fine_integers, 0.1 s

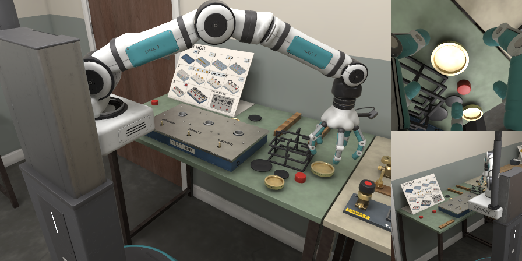R 510 -548 100, -1 0 -100, -98 21 1, 108, tips 0 -62 146, 59 -19 147, 37 50 147, -36 50 147, -59 -19 147. Base. Camera -418 -760 632, 68 57 -47, 63 -77 -3
51010,-54761,9959,19776,-24352,-105,10819,0,-6222,14631,5890,-1944,14701,3677,4985,14703,-3638,5034,14686,-5915,-1904,14684,0,0,0

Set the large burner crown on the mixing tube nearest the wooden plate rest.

51090,-54902,7077,19774,-24344,-6,10811,0,-6221,14626,5951,-1986,14690,3670,4989,14685,-3669,5077,14672,-5940,-1922,14674,-8,-14,1
